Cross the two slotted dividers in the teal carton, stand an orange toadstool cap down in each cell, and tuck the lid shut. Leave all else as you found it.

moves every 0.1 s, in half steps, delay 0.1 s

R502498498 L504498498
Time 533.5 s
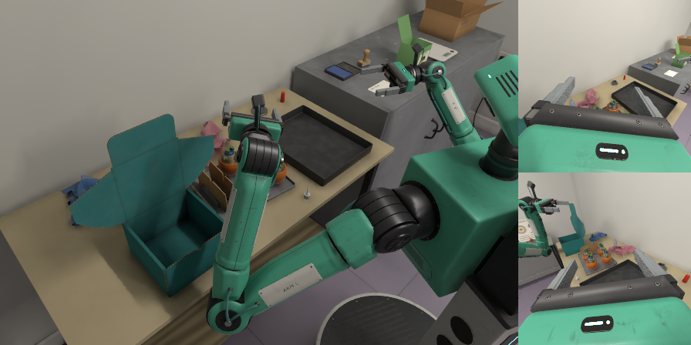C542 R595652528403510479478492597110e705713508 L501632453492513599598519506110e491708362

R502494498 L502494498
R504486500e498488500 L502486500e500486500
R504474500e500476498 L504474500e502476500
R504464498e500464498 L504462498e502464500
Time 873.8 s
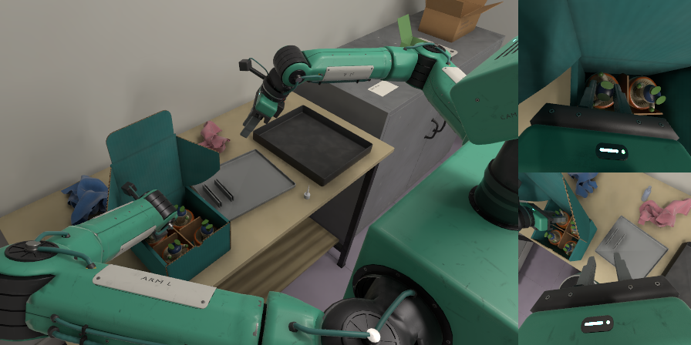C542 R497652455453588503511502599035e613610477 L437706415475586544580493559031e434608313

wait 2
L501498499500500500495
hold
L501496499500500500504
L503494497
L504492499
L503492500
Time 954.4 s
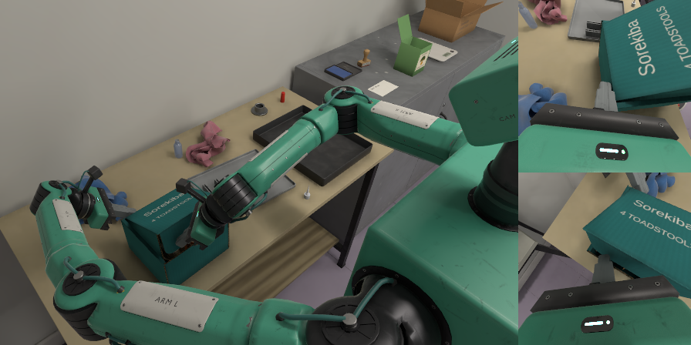C542 R461688390441581504508500600000e560630451 L426700424566564539550500414000e442640328

R506518497
R506518497
R504514499
R503508500
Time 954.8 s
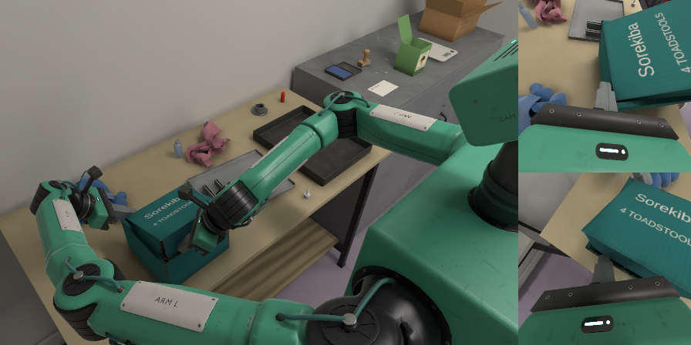C542 R461692389441581504508500600000e560632451 L426700424566564539550500414000e442640328

hold
R503500500
hold
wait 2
R503498500
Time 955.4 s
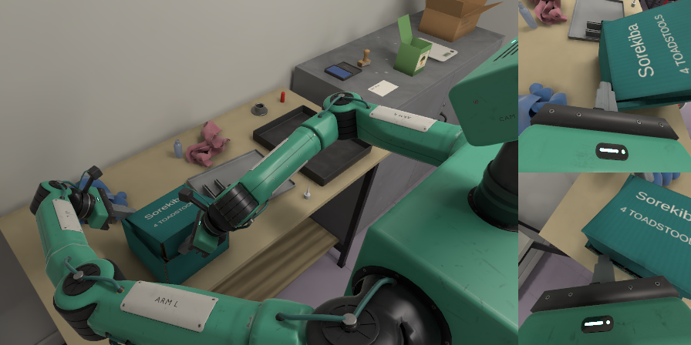C542 R462693389441581504508500600000e560633451 L426700424566564539550500414000e442640328

R504498499
R504496499
R506496497
R506496497
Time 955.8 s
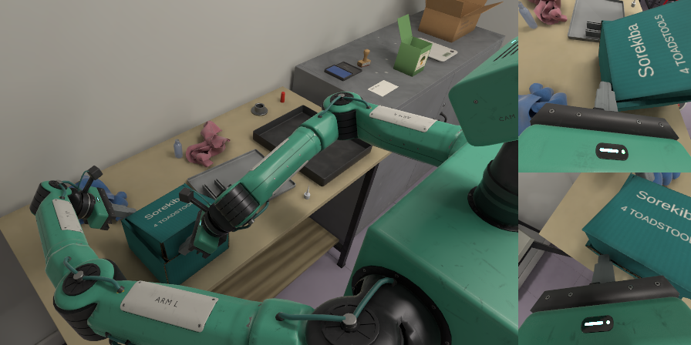C542 R462693388441581504508500600000e560633451 L426700424566564539550500414000e442640328

R506494497
R509488492
R510480490
R507464493
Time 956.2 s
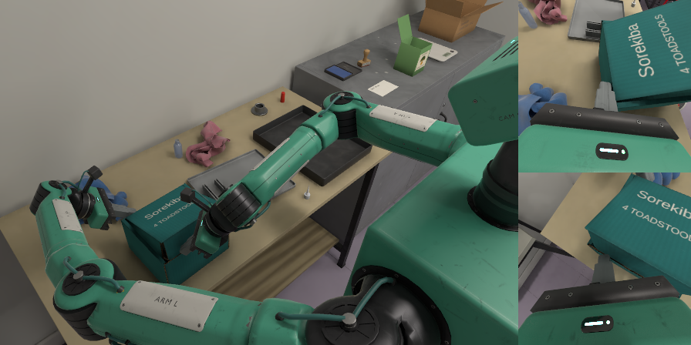C542 R463691387441581504508500600000e560632451 L426700424566564539550500414000e442640328

R504450499e496466504
R503442500
R500438503
R499440507
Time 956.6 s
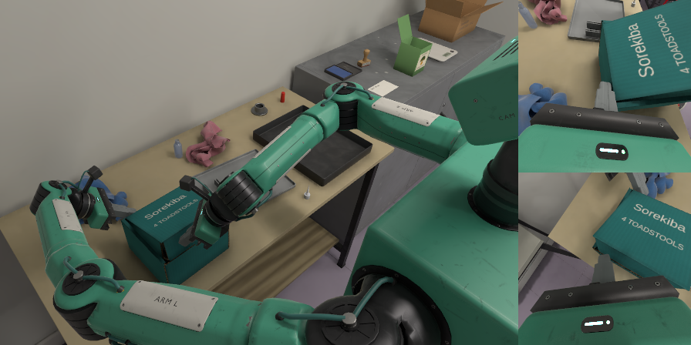C542 R463679387441581504508500600000e559624452 L426700424566564539550500414000e442640328

R496446518
R490472535
R487496549
R486510557 L504496499
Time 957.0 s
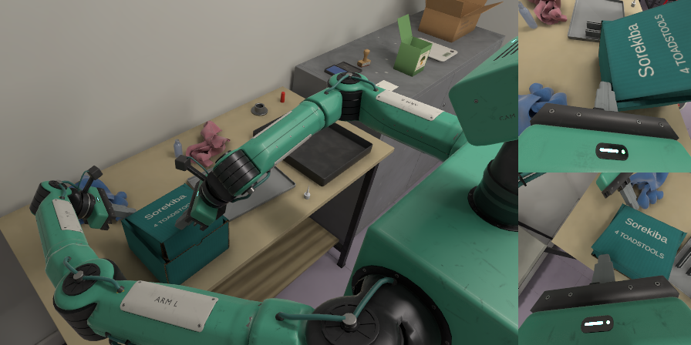C542 R461673394441581505508500600000e562621455 L426700424566564539550500414000e442640328

R486514551
R494518534e510506507
R501520516
hold
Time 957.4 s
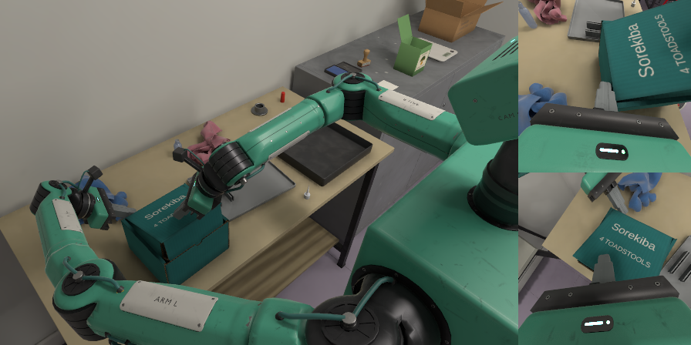C542 R458677402441581504508500600000e564622457 L426700424566564539550500414000e442640328

R503502500
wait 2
R506506500
R507512499
R507512499
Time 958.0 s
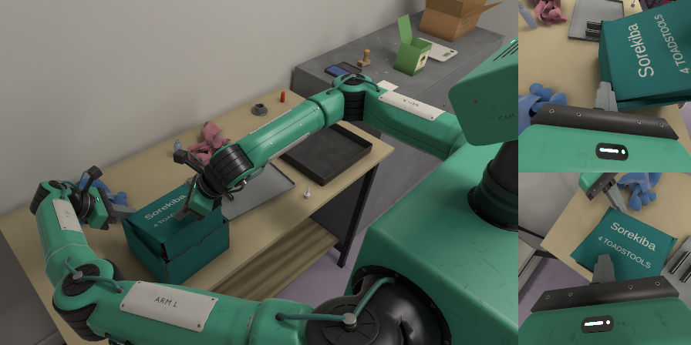C542 R459679402441581504508500600000e564624457 L426700424566564539550500414000e442640328

R506510497
R507512496
R509516494
R510522493
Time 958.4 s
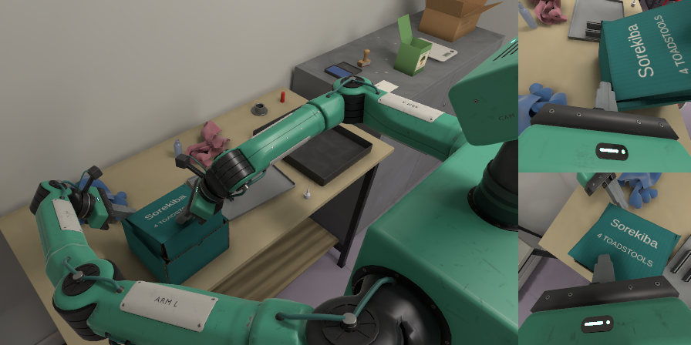C542 R459681402441581504508500600000e565626456 L426700424566564539550500414000e442640328

R510524493
R510524493
R509524494
R507522496
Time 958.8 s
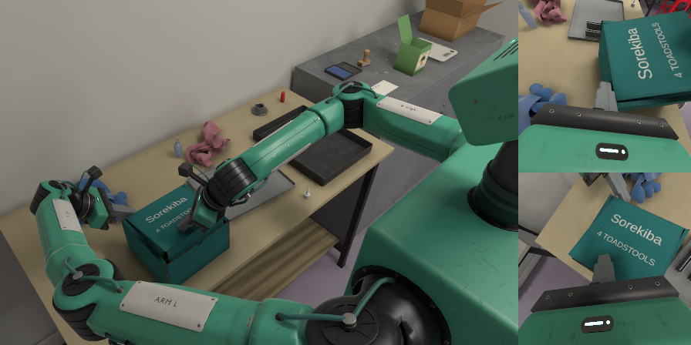C542 R461687400441581504508500600000e565629456 L426700424566564538550500413000e442640328

R507522496
R506522497
R504518499
R504514499
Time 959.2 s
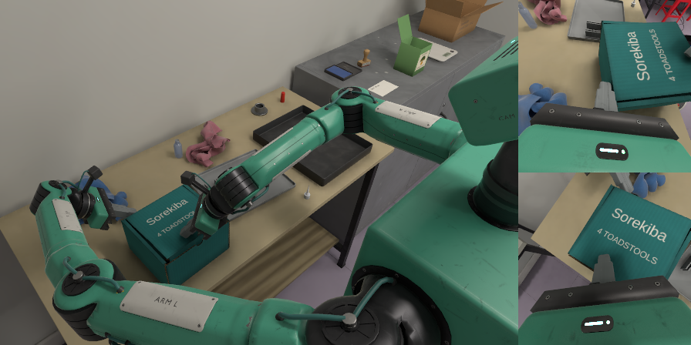C542 R461692399441581504508500600000e565633455 L426700424566564539550500414000e442640328

R504512499e497502497
hold
hold
L504498499
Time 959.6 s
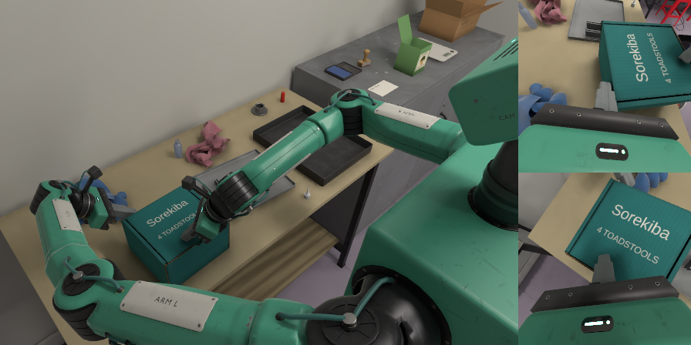C542 R462694399441581504508500600000e565633455 L426700424566564539550500414000e442640328

hold
hold
R503500500
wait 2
R503498500 L501496499
R506478500 L490490501
R510456499 L477480503
R516446501 L469468497
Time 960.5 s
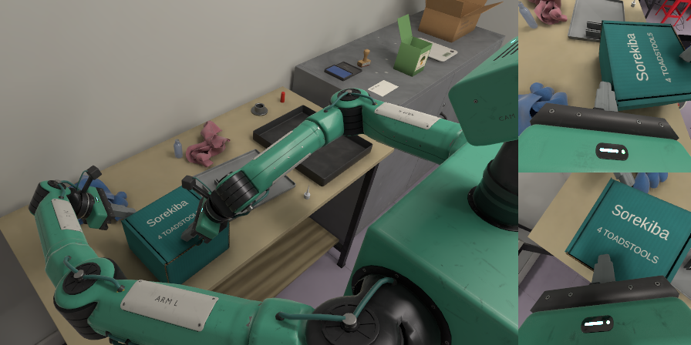C542 R462691399441581504508500600000e566630456 L424699424566564538550500413000e443639331

R523450506500500500521 L468460490
R541456521 L465454481
R558462533500500500532e554474540 L469450474500500500526
R569466541e566474544 L479448456
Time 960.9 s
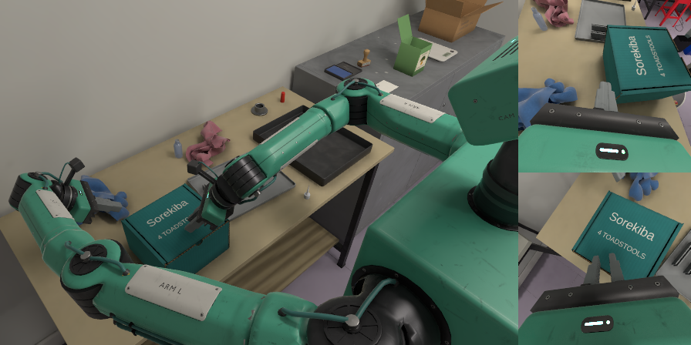C542 R468681402441581504508500600031e573625462 L415690422566564539550500414000e443634335

R573468543500500500520e569474541 L490446436500500500540
R573468543 L498448421500500500528
R573468543500500500520 L502448417500500500536
R573468546 L503448418
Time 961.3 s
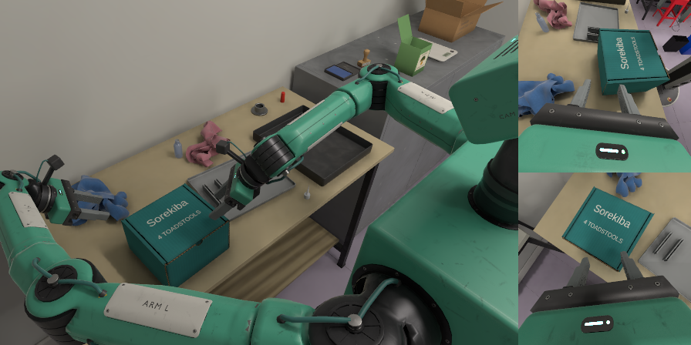C542 R484674412441580504508500600070e589620471 L412680408566565538550500414063e435629312

R571472543 L505452425501500499500
R544480527e549482516 L504470453
L503490483
R501500501
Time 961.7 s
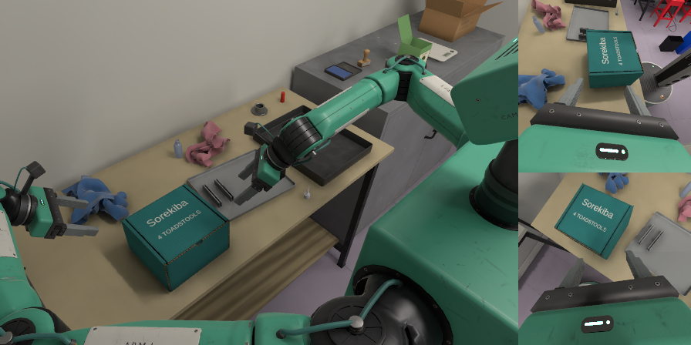C542 R495669419440580504508500600080e601616474 L413672395566564539551501414079e433627300

hold
L503496500
hold
hold
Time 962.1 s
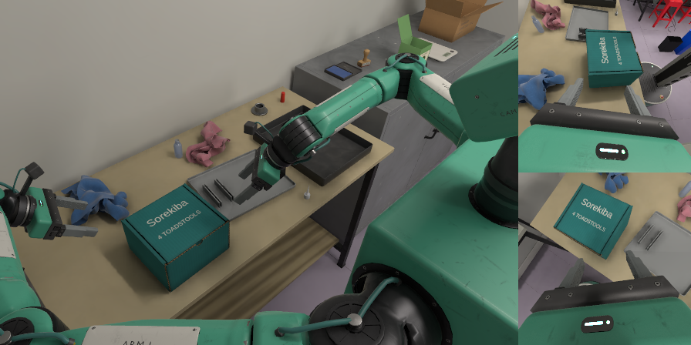C542 R495670419441581504508501600080e601617474 L412672396566564539550500414079e433627300

hold
hold
L501500501
hold
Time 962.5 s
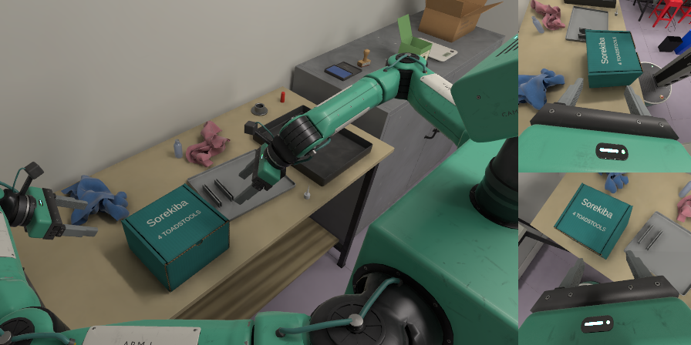C542 R495670419441581504508500600080e601617474 L412672396566564539550500414079e433627300

hold
hold
hold
hold
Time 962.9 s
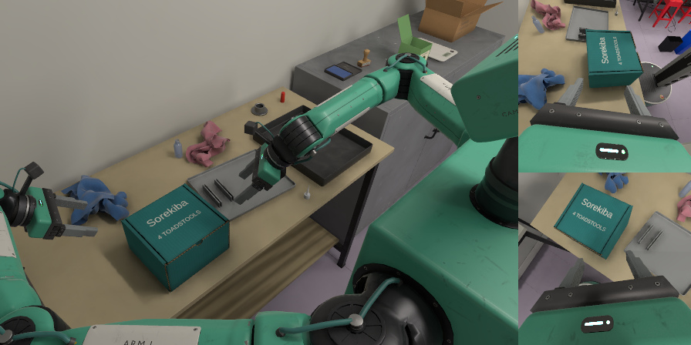C542 R495670419441581504508500600080e601617474 L412672396566564539550500414079e433627300

hold
hold
hold
hold
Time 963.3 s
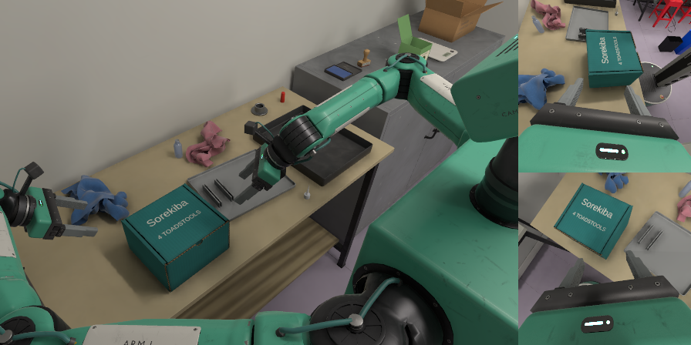C542 R495670419441581504508500600080e601617474 L412672396566564539550500414079e433627300

done
